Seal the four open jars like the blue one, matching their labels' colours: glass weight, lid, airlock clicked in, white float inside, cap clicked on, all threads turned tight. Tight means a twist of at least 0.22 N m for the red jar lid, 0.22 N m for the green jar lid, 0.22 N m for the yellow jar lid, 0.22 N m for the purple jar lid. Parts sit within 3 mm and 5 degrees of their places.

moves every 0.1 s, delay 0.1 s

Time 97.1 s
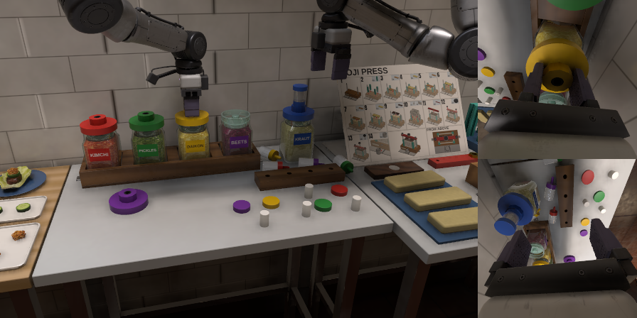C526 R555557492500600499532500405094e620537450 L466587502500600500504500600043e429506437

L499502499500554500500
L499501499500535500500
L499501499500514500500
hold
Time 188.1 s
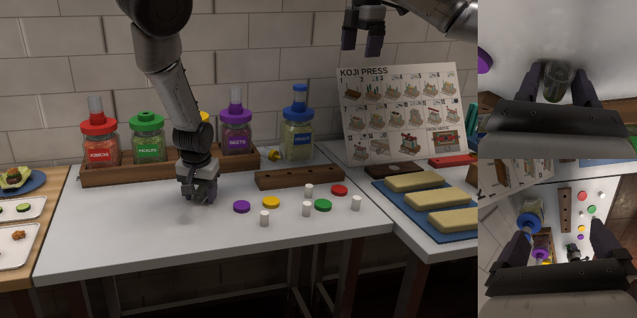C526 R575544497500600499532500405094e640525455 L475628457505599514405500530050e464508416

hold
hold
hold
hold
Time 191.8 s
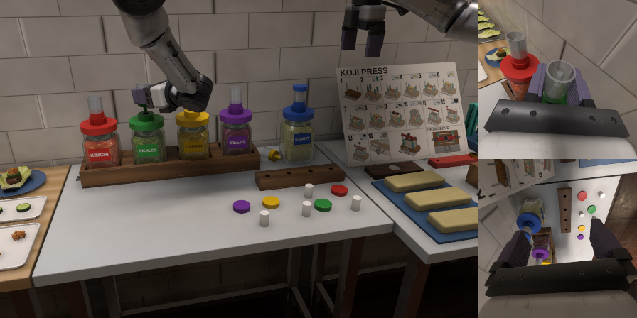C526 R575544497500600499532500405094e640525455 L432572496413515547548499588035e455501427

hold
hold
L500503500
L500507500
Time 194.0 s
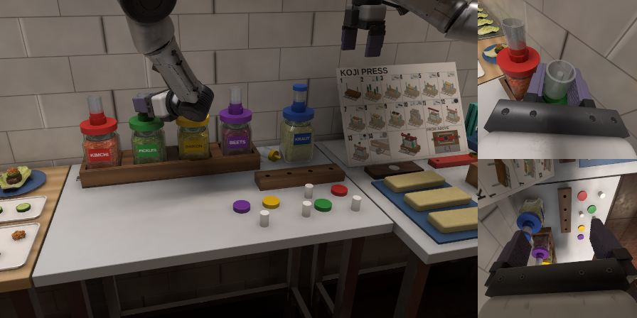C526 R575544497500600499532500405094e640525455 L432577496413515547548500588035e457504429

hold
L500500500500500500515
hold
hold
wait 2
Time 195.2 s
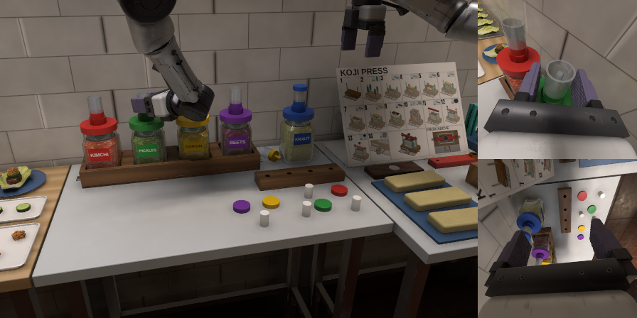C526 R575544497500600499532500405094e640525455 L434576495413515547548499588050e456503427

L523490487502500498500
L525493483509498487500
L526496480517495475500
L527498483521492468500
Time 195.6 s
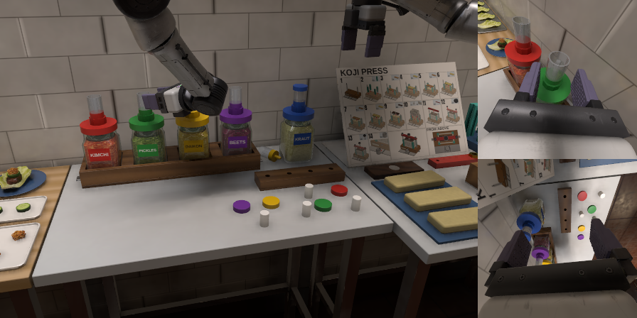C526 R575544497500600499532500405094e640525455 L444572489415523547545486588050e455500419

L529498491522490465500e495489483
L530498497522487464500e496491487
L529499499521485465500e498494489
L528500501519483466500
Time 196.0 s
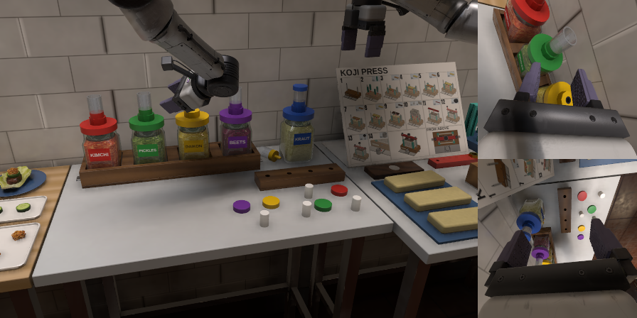C526 R575544497500600499532500405094e640525455 L457571485426549545511443581050e453496413

L527500502517481466500
L526500503516478466500
L526501503514476466500
L527501504512475467500
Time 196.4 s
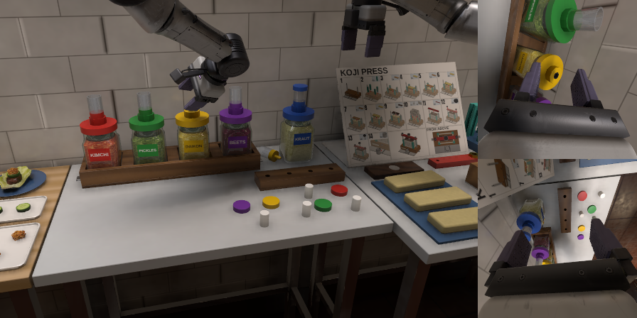C526 R575544497500600499532500405094e640525455 L468571485444572541457432560050e454496410

L527501505510474468500
L527501505508472469500e503504500
L527501506506470469500
L528502507504469470500
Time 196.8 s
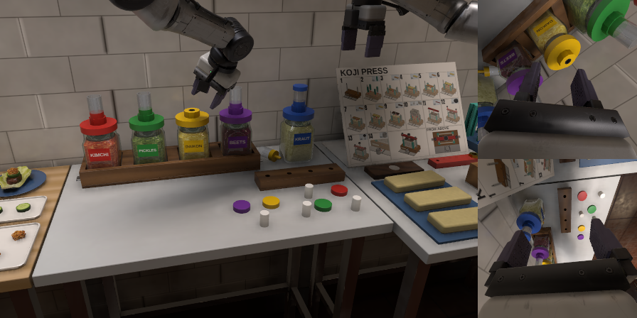C526 R575544497500600499532500405094e640525455 L480572487467588534413458524050e456498409

L529502506501469470500
L530503506499468471500
L531504508496468472500
L534506509493467473500
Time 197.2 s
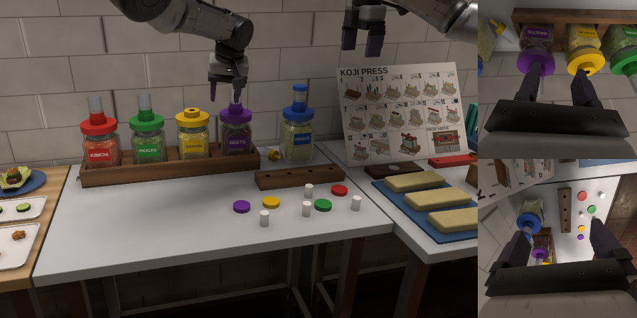C526 R575544497500600499532500405094e640525455 L492573490494597525402499479050e461504410

L537509512492468475500
L544517515494478483500
L549527517497489491500e535531521
L545539518
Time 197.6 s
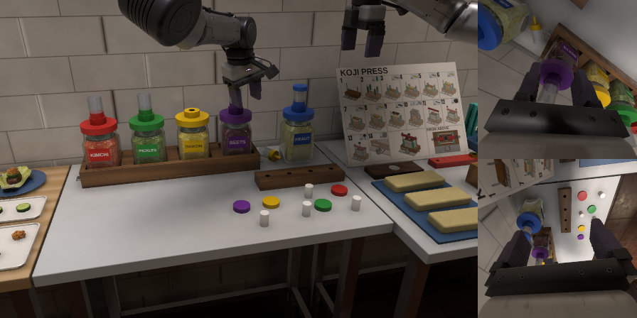C526 R575544497500600499532500405094e640525455 L509578496516597517421523443050e474516416

L534548515
L520545508
L509535503
L501519501
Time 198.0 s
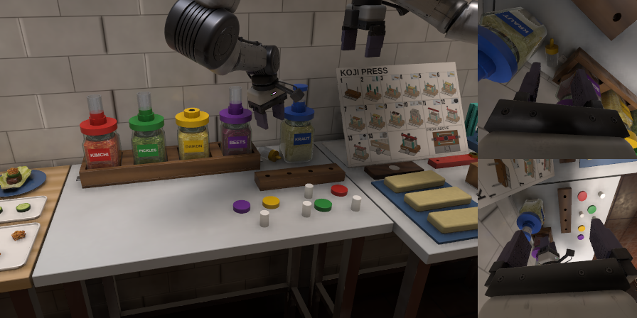C526 R575544497500600499532500405094e640525455 L522597501517597517422524442050e485524422

L500507500
hold
hold
L499499500500500500496
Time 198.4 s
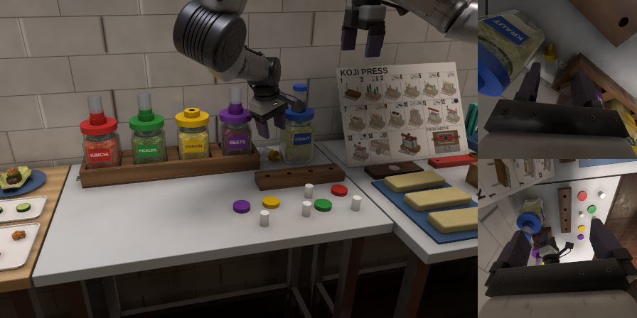C526 R575544497500600499532500405094e640525455 L522600501517597517422524442050e486524423

hold
L500501500
L501506501
L503511502
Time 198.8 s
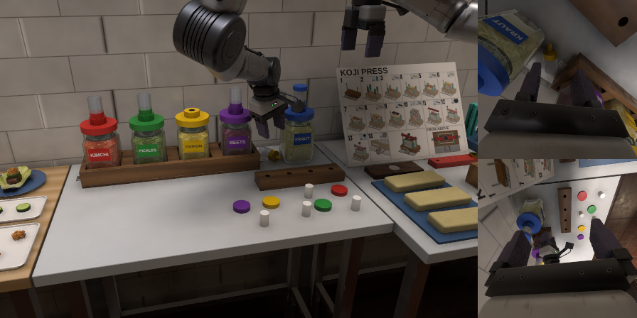C526 R575544497500600499532500405094e640525455 L522601501517597517422524442046e486524423

L503514503
L503514502
L502514502
L503514502
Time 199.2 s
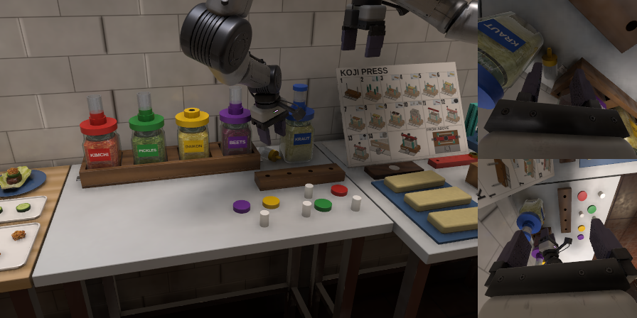C526 R575544497500600499532500405094e640525455 L523607502517597517422524442046e489526426

L503514502
L503514502
L502514503
L502513503
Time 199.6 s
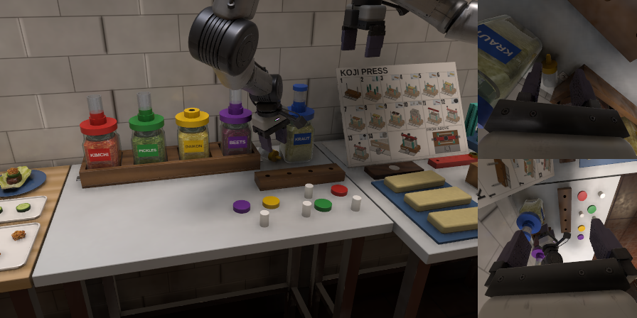C526 R575544497500600499532500405094e640525455 L525613503517597517422524442046e493527428

L502511502
L502508501
hold
hold
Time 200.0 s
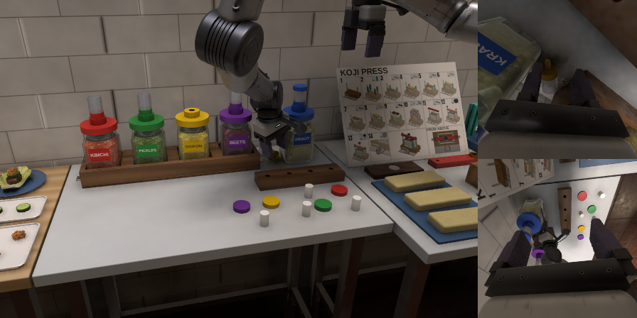C526 R575544497500600499532500405094e640525455 L525617503517597517422524442046e495528430

hold
L500501500499500500500
L500503500499499499500
L501504501499499499500
L501505501
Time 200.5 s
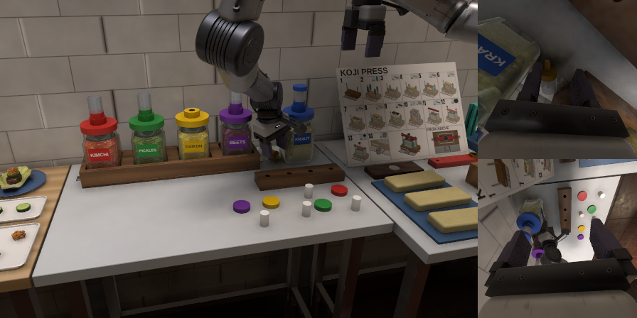C526 R575544497500600499532500405094e640525455 L525617504517597516423524441046e495528431

L501506501
L501506501
L501506501
L501506501
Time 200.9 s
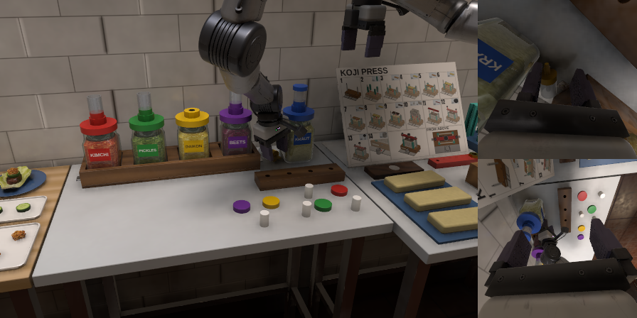C526 R575544497500600499532500405094e640525455 L526620504517597516423523441046e496529433

L501505501
L501505501
L501505501
L501506501
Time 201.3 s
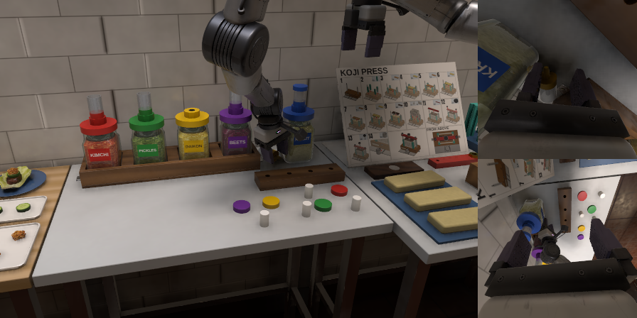C526 R575544497500600499532500405094e640525455 L526622504517597516423524441046e498529434

L501506501
L501505501
L501505501
L501506501
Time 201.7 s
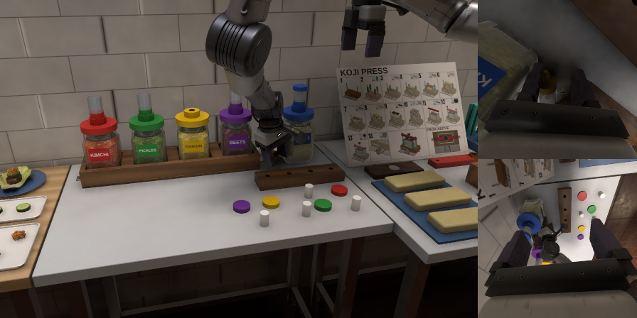C526 R575544497500600499532500405094e640525455 L527625505517597516423523441046e499530436

L501505501
L501503500
hold
hold
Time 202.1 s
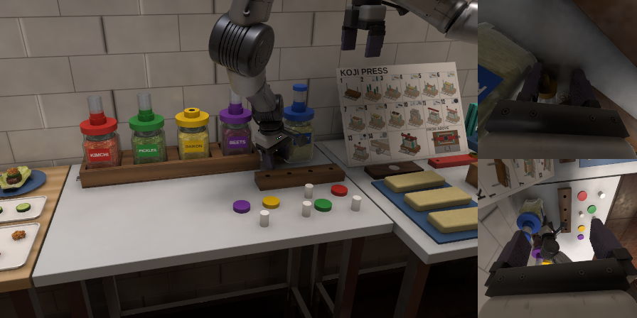C526 R575544497500600499532500405094e640525455 L527626505517597516423524441046e500530437

hold
L500500500500500500461
hold
hold
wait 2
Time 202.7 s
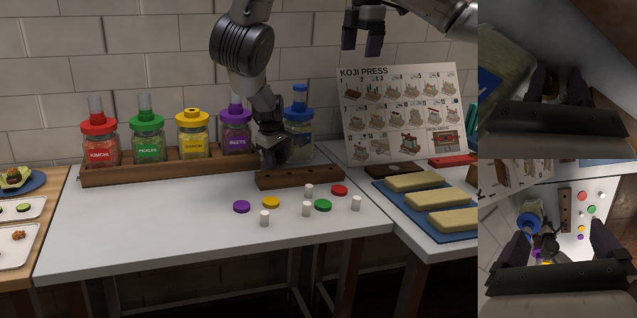C526 R575544497500600499532500405094e640525455 L527626505517597516423524441026e500530437

hold
hold
hold
L499498496
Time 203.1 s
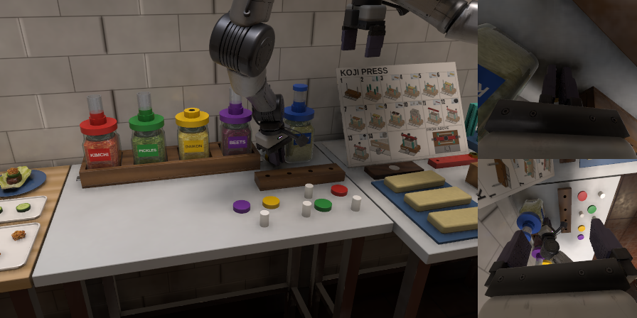C526 R575544497500600499532500405094e640525455 L527626505517597516423524441009e500530437

L501490490e491498488
L504482483500500500497
L506475479
L508472476
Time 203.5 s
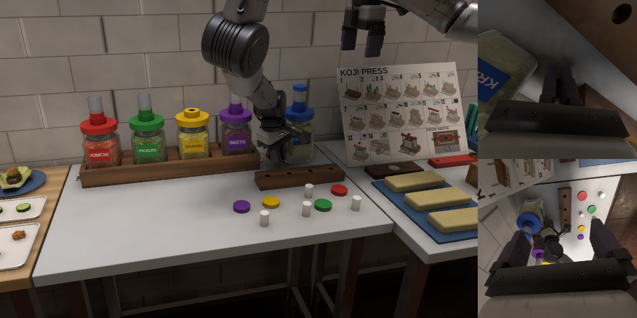C526 R575544497500600499532500405094e640525455 L529619499517597516423524441009e496529428

L508471475
L505474471499499500500
L496482458497495501500
L483491447495491502500
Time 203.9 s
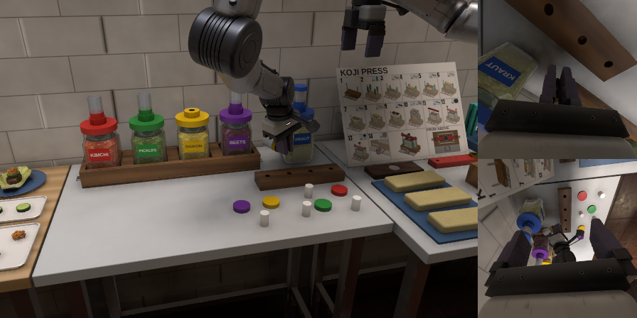C526 R575544497500600499532500405094e640525455 L530609486516598515424522439008e492525414

L466498444493488503500
L452501451493486503500e477477468
L443505458493484504500e475477476
L439510462492484505500
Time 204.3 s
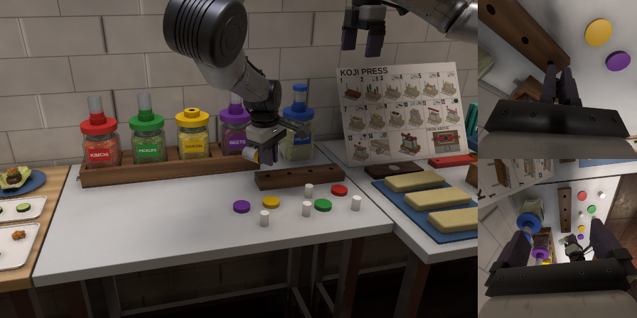C526 R575544497500600499532500405094e640525455 L511609465509599508437512423008e483516399

L439516467493485504500
L443521473494487504500
L459524481496490504500
L477523490497494502500
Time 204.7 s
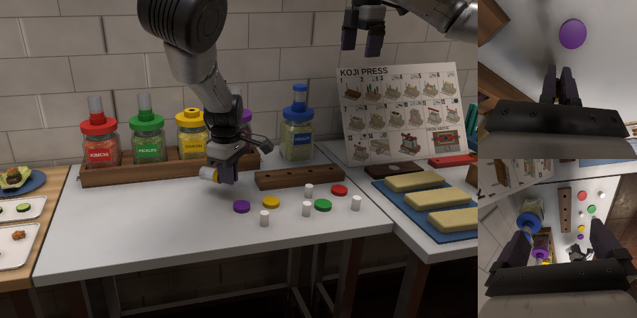C526 R575544497500600499532500405094e640525455 L488617453503600500453501412008e479512397

L492514497
hold
L500500500500500501500
hold
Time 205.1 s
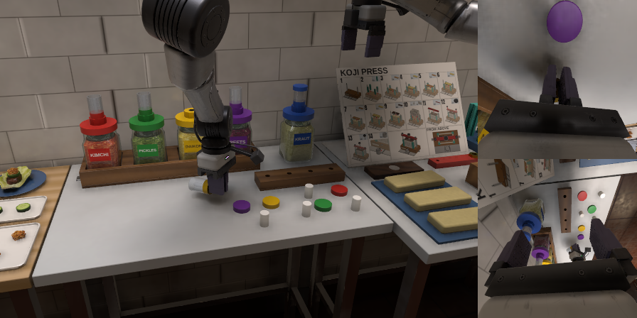C526 R575544497500600499532500405094e640525455 L486621452502600499455500411008e480513399

hold
L500507500
L500514500
L501514500
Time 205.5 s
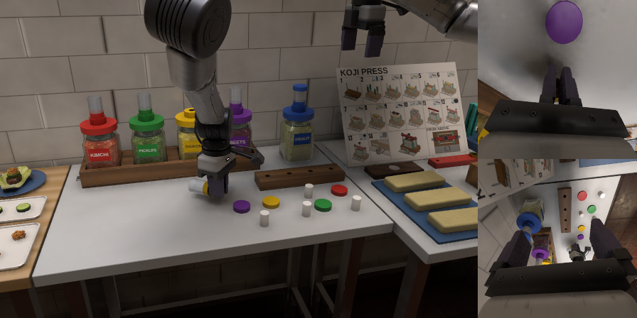C526 R575544497500600499532500405094e640525455 L486624452502600499455500411008e481515400

L501509500
L499504500
hold
hold
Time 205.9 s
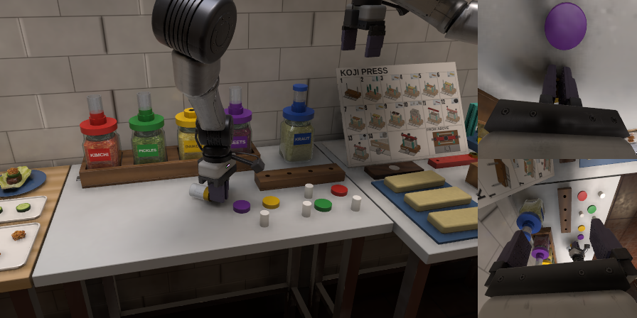C526 R575544497500600499532500405094e640525455 L486626452501600499455500411008e482516402

hold
L500501500500500500537
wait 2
L500500500500500499500
hold
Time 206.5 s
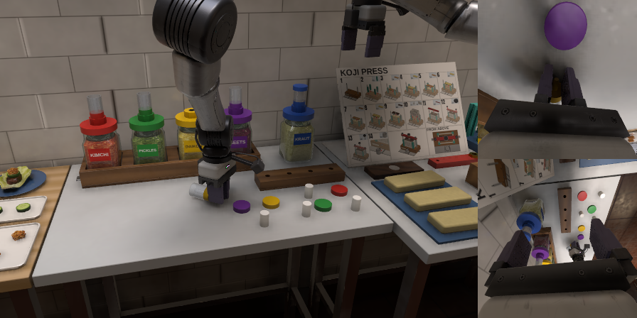C526 R575544497500600499532500405094e640525455 L486626452502600499455500411026e482516402

hold
hold
hold
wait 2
L500486500500500500504
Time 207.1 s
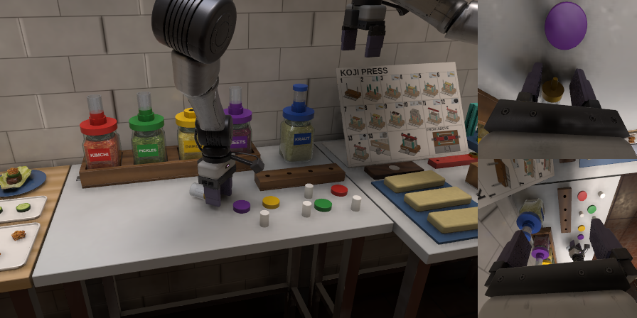C526 R575544497500600499532500405094e640525455 L486626452502600499455500411045e482516402

L499472500499500498500
L492473502494500490500
L486481506489500480500
L481487511487500473500
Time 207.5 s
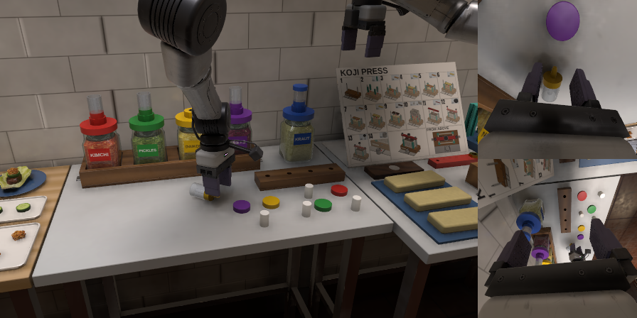C526 R575545497500600499532499405094e640525455 L485617453511599493455499411047e474511402

L481491510486500470500
L483497509488500474500
L487501509491500481500
L494502505495500489500
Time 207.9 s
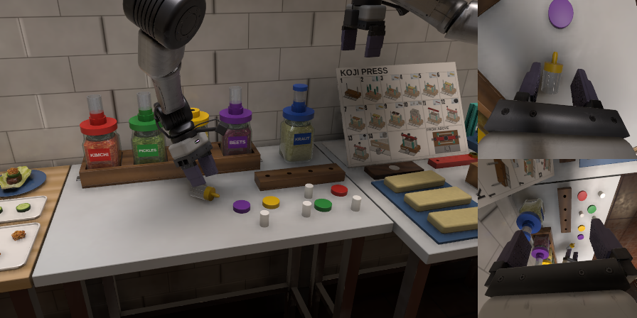C526 R575544497500600500532500405094e640525455 L477614457547585476455500411049e470514418

L498501502498500496500
hold
hold
L501506500
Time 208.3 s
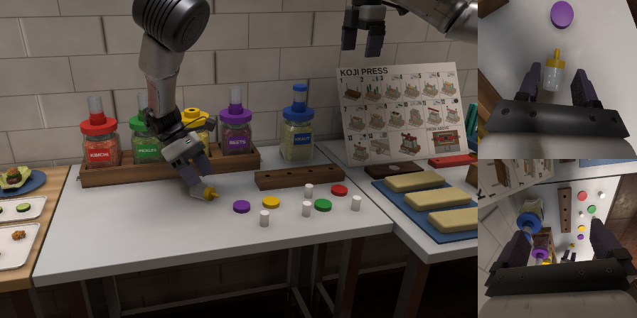C526 R575544497500600499532500405094e640525455 L476615458552581474455500411049e470515421

L503512500
L503519500
L501523501
L499520501
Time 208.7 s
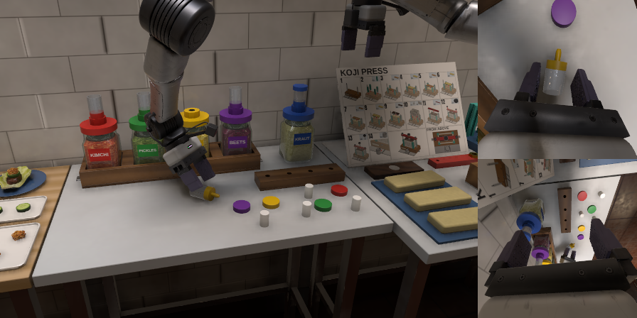C526 R575544497500600499532500405094e640525455 L477621457552581474455500411049e475518427

L500514500
L499507499
hold
hold
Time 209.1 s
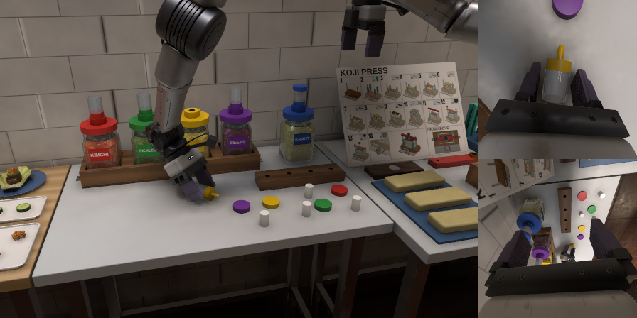C526 R575544497500600499532500405094e640525455 L477626458552581474455500411049e477520432

hold
L501500500500500500475
hold
L500500500
hold
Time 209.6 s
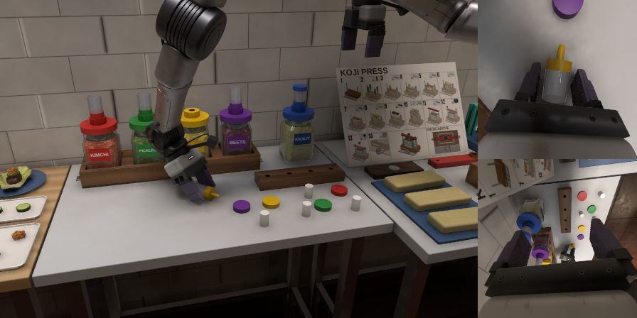C526 R575544497500600499532500405094e640525455 L477626458552581474455500411049e477520431

hold
hold
hold
hold
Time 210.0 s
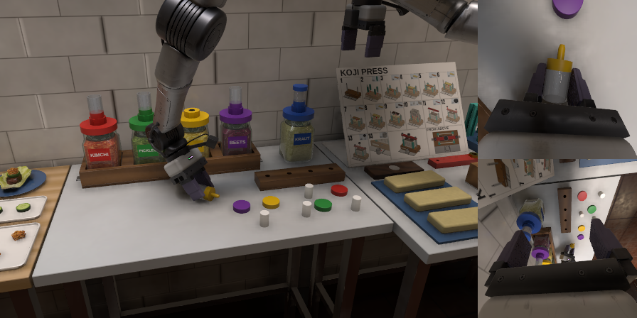C526 R575544497500600499532500405094e640525455 L477626458552581474455500411035e477520431

L500499500
L500492500
L499484500500500501500
L497476502503500507500
L497469506506500512500
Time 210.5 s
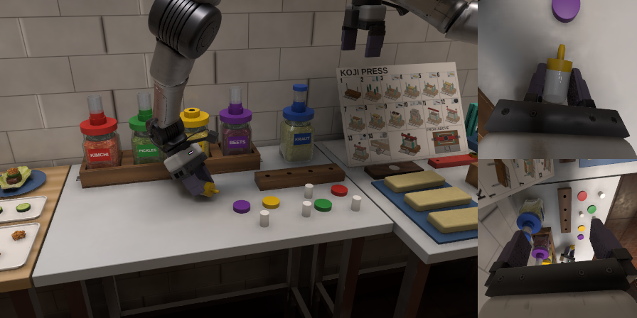C526 R575544497500600499532500405094e640525455 L476620458548584475454500411035e473517423

L497465507508500515500e476473460
L495461513511500519500
L493456521514501525500
L492453527517501530500
